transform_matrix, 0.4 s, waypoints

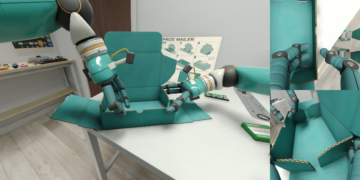R 509 -115 56, 4 93 -36, 98 -10 -15, 126, tips 0 -95 132, 12 81 144, -12 77 146. L 425 19 80, -8 -36 -93, -100 0 8, 20, tips 0 19 146, 12 -18 146, -12 -18 146. Base. Head -3 27. Camera 199 -5 250, 89 -5 -45, -5 -100 0
right matrix: 0.179 0.983 0.039 0.509 0.346 -0.100 0.933 -0.115 0.921 -0.154 -0.358 0.056; gripper: 0.126; thumb: 0.000 -0.095 0.132; index: 0.012 0.081 0.144; middle: -0.012 0.077 0.146
left matrix: 0.029 -0.997 -0.075 0.425 -0.934 0.000 -0.357 0.019 0.355 0.081 -0.931 0.080; gripper: 0.020; thumb: 0.000 0.019 0.146; index: 0.012 -0.018 0.146; middle: -0.012 -0.018 0.146
base: 0.000 0.000 0.000
head: -0.052 0.471

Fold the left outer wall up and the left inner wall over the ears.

right matrix: 0.161 0.986 0.045 0.508 0.345 -0.098 0.933 -0.115 0.925 -0.135 -0.356 0.048; thumb: 0.000 -0.087 0.138; index: 0.012 0.078 0.144; middle: -0.012 0.069 0.149
left matrix: -0.225 -0.974 -0.022 0.430 -0.895 0.216 -0.391 0.066 0.386 -0.068 -0.920 0.124; gripper: 0.047; thumb: 0.000 0.033 0.146; index: 0.012 -0.031 0.147; middle: -0.012 -0.032 0.147
